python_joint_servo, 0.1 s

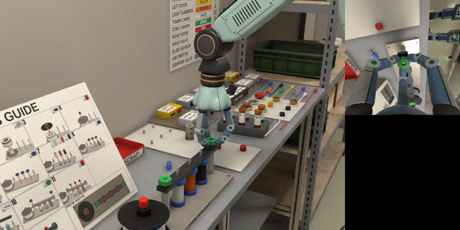R joints 4 3 117 2 50 -145, 370 -22 108, 0 1 -100, -77 64 1, 22, tips 0 -16 146, 18 10 146, -17 11 146. Torso joints 212. Base. Camera -57 858 543, 49 -80 -35, -85 -52 0
arm.servo_j([0.066, 0.044, 2.048, 0.027, 0.877, -2.534])
arm.gripper.move(0.022)
arm.move_thumb(0.000, -0.016, 0.146)
arm.move_index(0.018, 0.010, 0.146)
arm.move_middle(-0.017, 0.011, 0.146)
torso.move(0.212)
base.move(0.000, 0.000, 0.000)

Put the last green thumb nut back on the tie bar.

arm.servo_j([0.069, 0.041, 2.052, 0.029, 0.873, -2.259])
arm.gripper.move(0.007)
arm.move_thumb(0.000, 0.001, 0.137)
arm.move_index(-0.005, -0.004, 0.131)
arm.move_middle(0.006, -0.003, 0.132)
